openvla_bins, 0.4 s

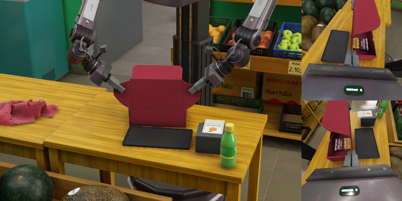R -109 -45 1885, 77 60 18, -12 43 -90, 2. L 154 -39 1854, -74 55 37, 13 -42 90, 2. Camera 909, -2 -91 -42

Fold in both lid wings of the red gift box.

128 128 128 128 128 128 0 128 128 128 128 128 128 1
